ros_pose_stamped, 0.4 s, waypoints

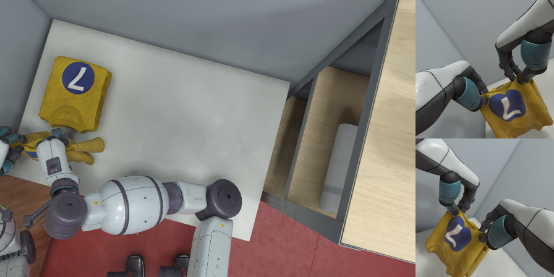R 635 142 1075, 29 13 -95, 91 27 31, 1, tips 26 48 152, 33 70 154, 6 70 153. L 643 255 1075, 31 -10 -94, -94 10 -32, 3, tips 17 -49 152, 28 -71 154, 5 -73 155. Base. Camera 579 -258 2134, 8 0 -100, 0 -100 0
right_pose: {position: {x: 0.6354, y: 0.1421, z: 1.0747}, orientation: {x: 0.589, y: 0.792, z: 0.141, w: 0.076}}
right_gripper: {position: 0.0012}
right_thumb: {thumb_x: 0.0255, thumb_y: 0.0483, thumb_z: 0.1520}
right_index: {index_x: 0.0325, index_y: 0.0699, index_z: 0.1542}
right_middle: {middle_x: 0.0062, middle_y: 0.0700, middle_z: 0.1533}
left_pose: {position: {x: 0.6426, y: 0.2553, z: 1.0746}, orientation: {x: -0.656, y: 0.736, z: -0.143, w: 0.085}}
left_gripper: {position: 0.0025}
left_thumb: {thumb_x: 0.0172, thumb_y: -0.0489, thumb_z: 0.1515}
left_index: {index_x: 0.0277, index_y: -0.0711, index_z: 0.1542}
left_middle: {middle_x: 0.0050, middle_y: -0.0726, middle_z: 0.1546}
base: {forward: 0.0000, left: 0.0000, turn_left: 0.000}

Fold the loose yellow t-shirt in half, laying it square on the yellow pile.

right_pose: {position: {x: 0.6355, y: 0.1422, z: 1.0746}, orientation: {x: 0.589, y: 0.793, z: 0.141, w: 0.075}}
right_gripper: {position: 0.0000}
right_thumb: {thumb_x: 0.0255, thumb_y: 0.0779, thumb_z: 0.1386}
right_index: {index_x: 0.0293, index_y: 0.0487, index_z: 0.1447}
right_middle: {middle_x: 0.0067, middle_y: 0.0607, middle_z: 0.1487}
left_pose: {position: {x: 0.6427, y: 0.2554, z: 1.0745}, orientation: {x: -0.656, y: 0.736, z: -0.143, w: 0.085}}
left_gripper: {position: 0.0000}
left_thumb: {thumb_x: 0.0258, thumb_y: -0.0794, thumb_z: 0.1379}
left_index: {index_x: 0.0287, index_y: -0.0499, index_z: 0.1451}
left_middle: {middle_x: 0.0061, middle_y: -0.0603, middle_z: 0.1485}
base: {forward: 0.0092, left: -0.0593, turn_left: 0.093}
